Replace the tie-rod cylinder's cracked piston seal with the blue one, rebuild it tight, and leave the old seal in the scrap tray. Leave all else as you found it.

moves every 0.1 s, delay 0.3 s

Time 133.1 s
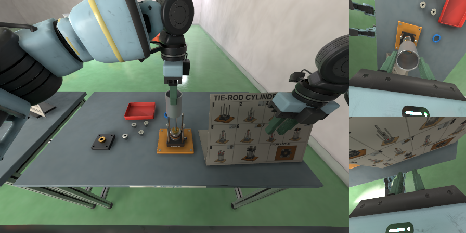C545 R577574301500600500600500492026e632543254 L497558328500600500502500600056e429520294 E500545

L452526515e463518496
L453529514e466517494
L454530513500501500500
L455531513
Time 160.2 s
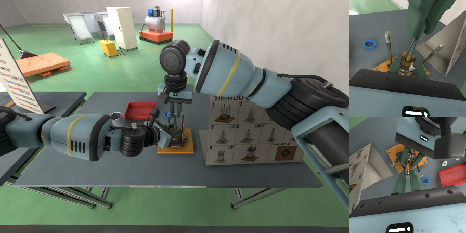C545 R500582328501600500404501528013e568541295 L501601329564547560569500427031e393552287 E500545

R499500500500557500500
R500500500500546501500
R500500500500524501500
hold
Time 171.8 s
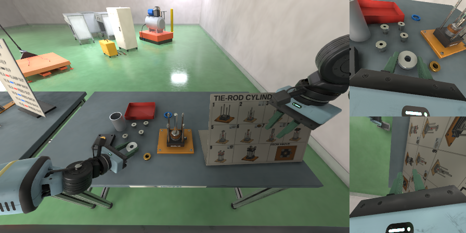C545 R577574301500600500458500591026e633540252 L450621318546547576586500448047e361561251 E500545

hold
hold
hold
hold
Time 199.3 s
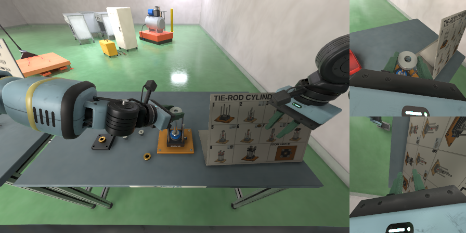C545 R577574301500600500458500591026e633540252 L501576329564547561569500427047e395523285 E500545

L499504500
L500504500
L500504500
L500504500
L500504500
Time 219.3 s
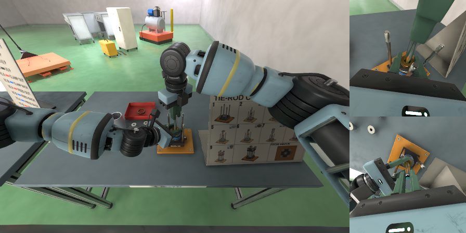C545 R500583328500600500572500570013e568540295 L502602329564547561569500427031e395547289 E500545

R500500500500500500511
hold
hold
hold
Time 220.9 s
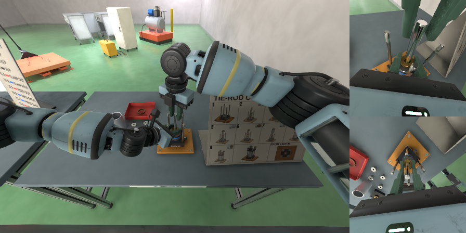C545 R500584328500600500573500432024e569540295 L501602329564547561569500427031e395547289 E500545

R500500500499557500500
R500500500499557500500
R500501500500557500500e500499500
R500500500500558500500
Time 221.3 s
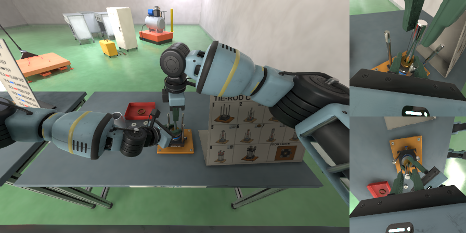C545 R500584328500600500508500400024e568539295 L502602329564547561569500427031e395547289 E500545

R500499500500558501500
R500500500500557501500e501498500
R500501501499557500500
R500500501499557500500
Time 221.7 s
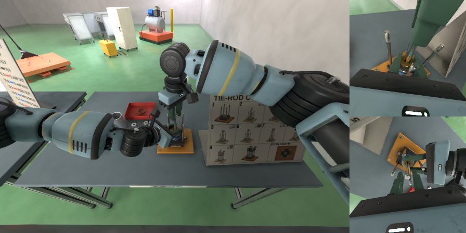C545 R500583328500600500430500429024e568539295 L502602329564547561569500427031e395547289 E500545

R500500500500557500500e500499500
R500500500500557500500
R500500500500557501500e501498500
R500500500500546501476
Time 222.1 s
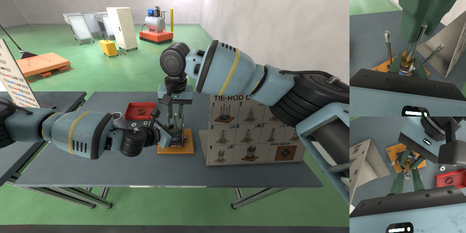C545 R500583328500600500401500517024e568538295 L502602329564547561569500427031e395547289 E500545

R501500500500524500500
R500500500
hold
R500500500500489500500
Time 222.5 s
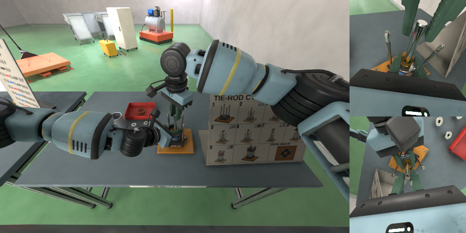C545 R500583328500600500438500578014e569538295 L502602329564547561569500427031e395547289 E500545

R500500500500467500500e500499500
R500500500500450500500
R500500500501443500500
R500500500501443500500e500500500
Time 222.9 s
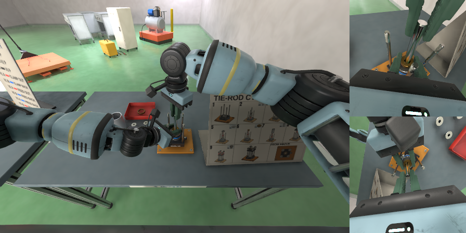C545 R500583328500600500430500571013e569538295 L502602329564547561569500427031e395547289 E500545

R500500500501443500500
R499500500501443500500
R499500500501442500500e498500501
R500500500501442500500
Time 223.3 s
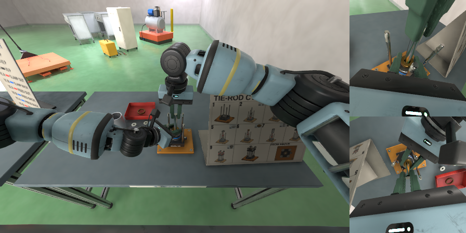C545 R500584328500600500400500496013e569538295 L502602329564547561569500427031e395547289 E500545

R500500500500443500500 L500501500
R500500501500443500500e499500500
R500500500500443500500
R499500500501443500500
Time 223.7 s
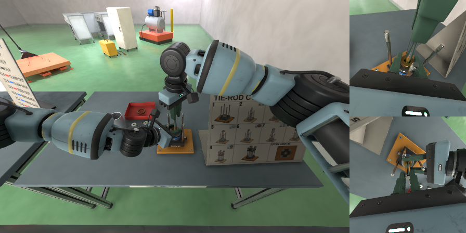C545 R500583328500600500438500422013e568538295 L502602329564547561569500427031e395547289 E500545

R499500500501443500500e501500500
R500500500500442500500
R500500500500442500500
R500500500501443500500e500500500
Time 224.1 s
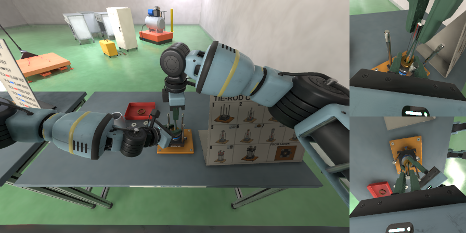C545 R500584328500600500518500402013e568539295 L501602329564547561569500427031e395547289 E500545

R500500500501443500500
R500500500501443500500
R500500501500443500500e500499500
R500500501500442500500
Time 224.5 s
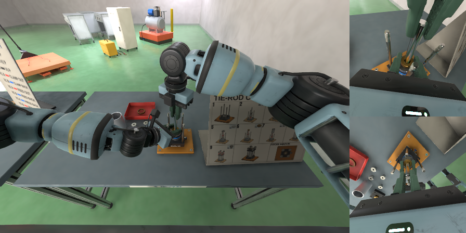C545 R500584328501600500586499449013e568540295 L501602329564547561569500427031e395547289 E500545

R500500500501442500500
R500500500501443500500
R500500500501452500500e501498500
R500500500500474500500
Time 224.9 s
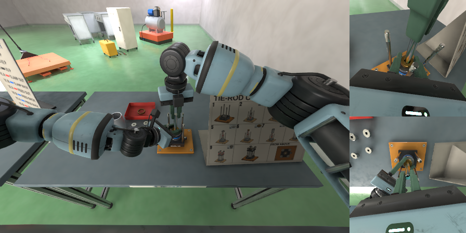C545 R500584328501600499595500532013e568540295 L502602329564547561569500427031e395547289 E500545

R500500500500492501500
hold
hold
R499500500500500500511
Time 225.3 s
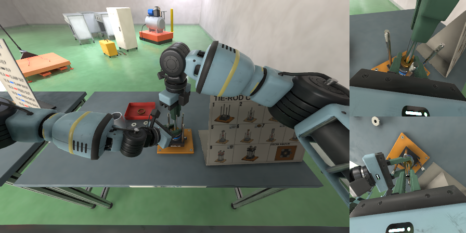C545 R500584328500600500564500577013e568539295 L502602329564547561569500427031e395547289 E500545

hold
R500500500
hold
R500500500500509500500
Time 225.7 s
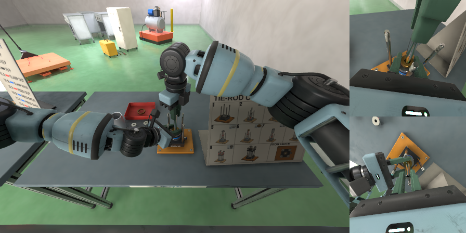C545 R500584328500600500564500577023e568540295 L502602329564547561569500427031e395547289 E500545

R500500500500530500500
R500500500500549500500
R500500501500556500500e500497500
R500500500500557500500
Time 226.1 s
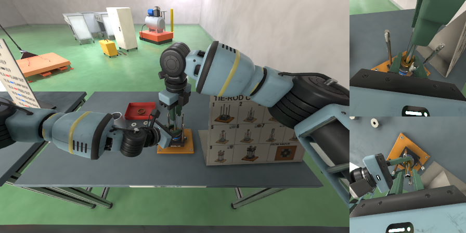C545 R500583328500600500572500569024e568540295 L501602329564547561569500427031e395547289 E500545

R500500500500557500500
R500501500500557500500
R500500500500557500500e500498500
R500500500500557501500
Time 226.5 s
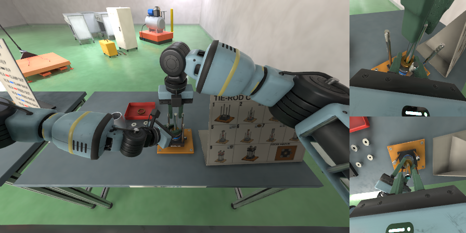C545 R500583328500600500600500494024e568539295 L502602329564547561569500427031e395547289 E500545

R500499500500557501500
R500500500499557500500e499499500
R500500500499557500500
R500500500500557500500
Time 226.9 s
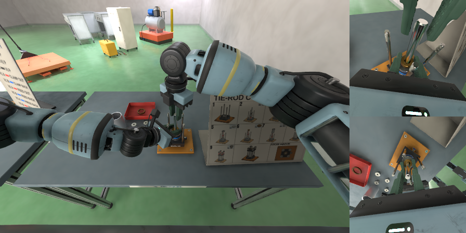C545 R500583328500600500569500428024e568539295 L502602329564547561569500427031e395547289 E500545

R500501500500557500500e500498500
R500500500500557500500
R500500500499558501500
R500500500499558501500e500497500
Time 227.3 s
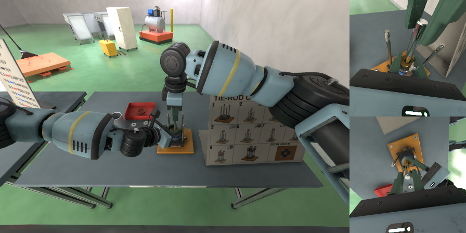C545 R500583328500600500491500400024e568539295 L502602329564547561569500427031e395547289 E500545

R500500500500557500500
R500500500500557500500
R500501500499557500500
R500500501500557500500e499497500
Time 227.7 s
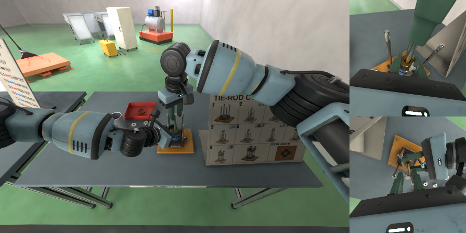C545 R500583328500600500413500451024e569539295 L501602329564547561569500427031e395547289 E500545

R499500500500557500500
R500500500500557501500
R500500500500550501476
R500500500500529500500
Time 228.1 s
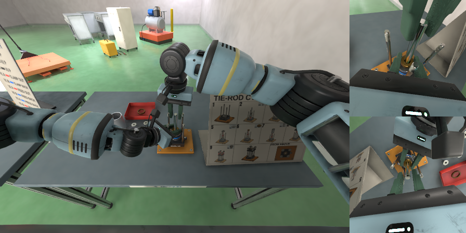C545 R500584328500600500406500534024e568538295 L502602329564547561569500427031e395547289 E500545

R500500500
R500500500500501500500
R500500500500493500500e500498500
R500500500500472500500
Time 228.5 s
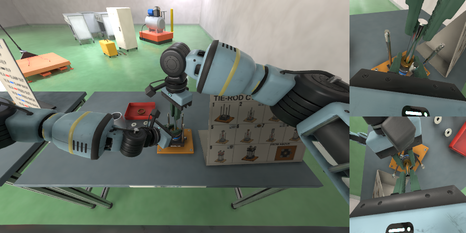C545 R500584328500600500439500579013e568538295 L501602329564547561569500427031e395547289 E500545

R500500500500452500500e500499500
R500500500500444500500
R500500500500443500500
R500500500501442500500e501500500
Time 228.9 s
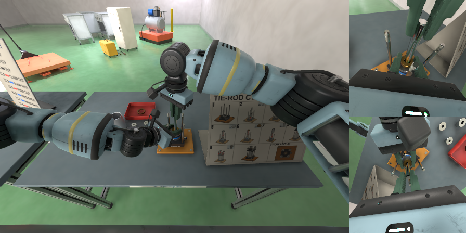C545 R500583328500600500420500560013e568538295 L501602329564547561569500427031e395547289 E500545

R500500500501442500500
R500500500501443500500
R500500500501443500500
R500500500500443500500e499499500
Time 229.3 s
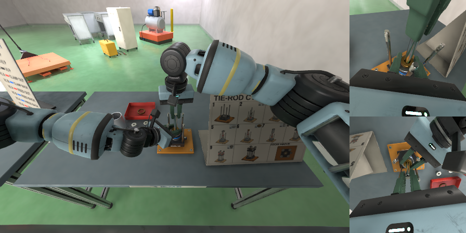C545 R500583328500600500402500479013e569538295 L502602329564547561569500427031e395547289 E500545

R499500500500443500500 L500501500
R499500500501443500500
R500500500501442500500e501500500
R500500500501442500500
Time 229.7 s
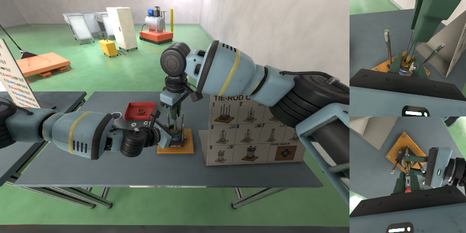C545 R500583328500600499443500418013e568539295 L502602329564547561569500427031e395547289 E500545

R500500500500443500500
R500500500500443500500e500500500
R500500500501443500500
R500500500501443500500
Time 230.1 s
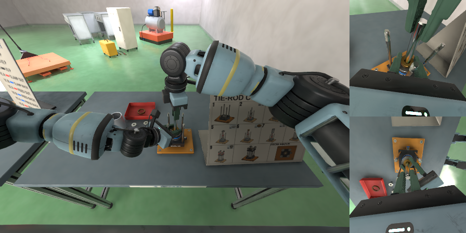C545 R500583328500600500535500406013e568539295 L502602329564547561569500427031e395547289 E500545

R500500501501442500500e500499500
R500500501501442500500
R500500500501443500500
R500500500501443500500
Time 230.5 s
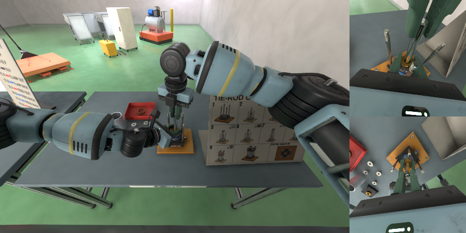C545 R500583328500600500593500464013e568540295 L502602329564547561569500427031e395547289 E500545

R500500500501443500500e501499500
R500500500500448500500
R500500500500469500500
R500500500500489500500
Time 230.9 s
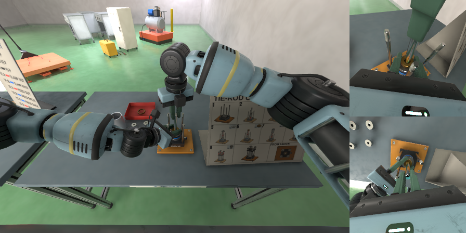C545 R500584328500600500588500547013e568540295 L502603329564547561569500427031e395547289 E500545

hold
hold
R500500500500500500511
hold
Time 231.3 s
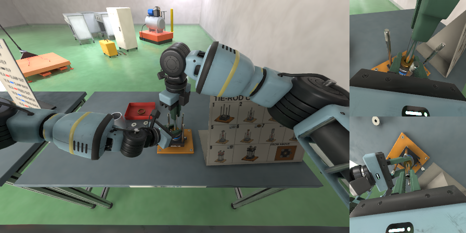C545 R500584328500600500564500577013e568540295 L502603329564547561569500427031e395547289 E500545

hold
hold
R500500501500506500500
R500500501500526500500
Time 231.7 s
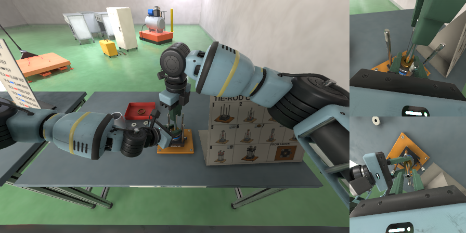C545 R500584328500600500564500577024e568540295 L502603329564547561569500427031e395547289 E500545

R500500500500546500500e500498500
R500500500500555500500
R500500500500557500500
R500500500500558500500e500498500
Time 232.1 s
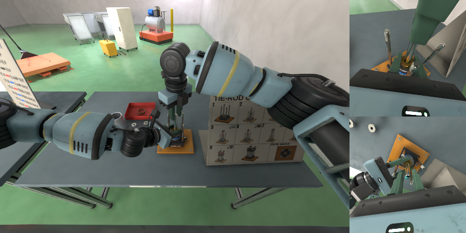C545 R500584328500600500581500558024e568540295 L502603329564547561569500427031e395547289 E500545

R500500500500557500500
R500500500500557500500
R500500500500557501500e501499500
R500500500500557500500
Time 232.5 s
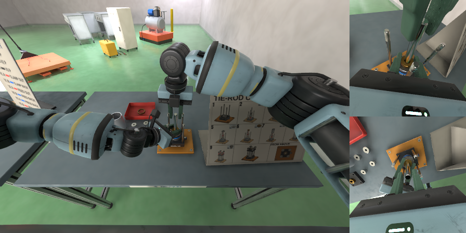C545 R500583328500600500597500477024e568540295 L502603329564547561569500427031e395547289 E500545

R500500500500557500500
R499500500499557500500e499499500
R500500500499557501500
R500500500500557500500
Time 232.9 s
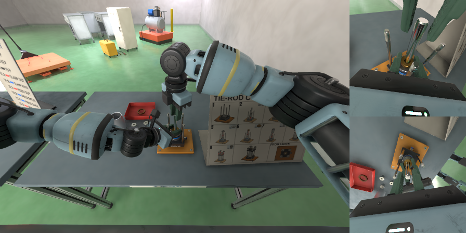C545 R500584328500600500546500411024e568539295 L502603329564547561569500427031e395547289 E500545

R500500500500557500500e500498500
R500500500500557500500
R500500500499557500500
R500500500499558501500e500498500
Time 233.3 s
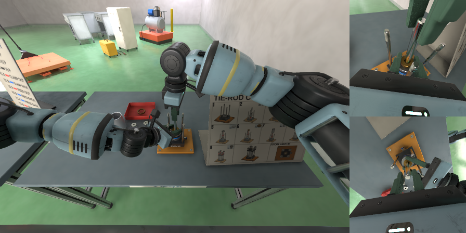C545 R500583328500600500464500407024e568539295 L501602329564547561569500427031e395547289 E500545

R500500500500558501500
R500500500500557500500
R500501500499557500500e499497500
R500500500500557500500
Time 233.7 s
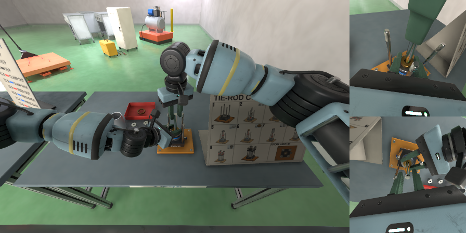C545 R500583328500600500410500457024e568538295 L502602329564547561569500427031e395547289 E500545

R500500500500557500500
R500500500500553500476
R500500500500533500500
R500500500500512500500
